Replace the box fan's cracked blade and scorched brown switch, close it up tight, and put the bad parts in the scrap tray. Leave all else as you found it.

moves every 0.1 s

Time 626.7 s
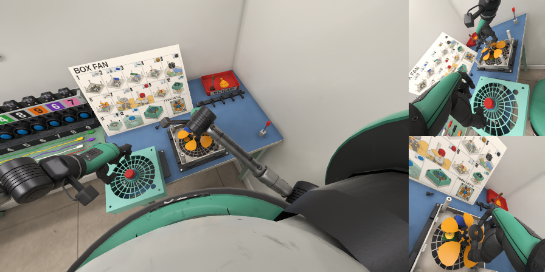C559 R493631335501600500495500600023t516520607i517572608m506545563r490543556l478542551e563599261 L436616291500600500461500408029t516484607i516422608m506457574r490460566l479461560e378544204 E485559

R495514498
R499512499
R501507500500499500500
hold
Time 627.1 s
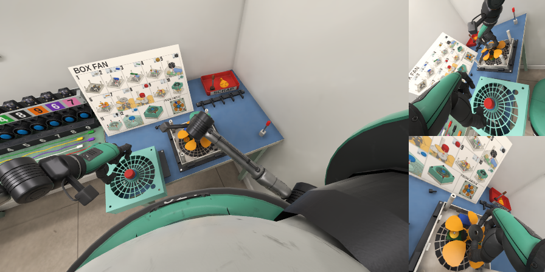C559 R492635335501600500494500600023t516520607i517572608m506545563r490543556l478542551e563599261 L436616291500600500461500408029t516484607i516422608m506457574r490460566l479461560e378544204 E485559

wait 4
R500499500
hold
hold
R500501500
R500502500
R500503500
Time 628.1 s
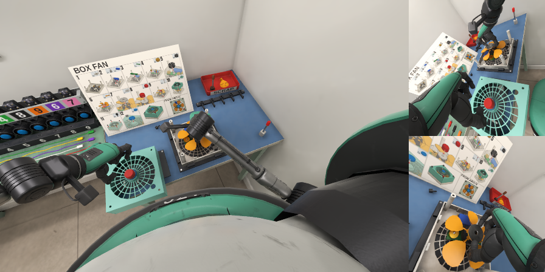C559 R492635335501600500494500600023t516520607i517572608m506545563r490543556l478542551e563599261 L436616291500600500461500408029t516484607i516422608m506457574r490460566l479461560e378544204 E485559

R500504500
R500504500
R500504500
R501504500
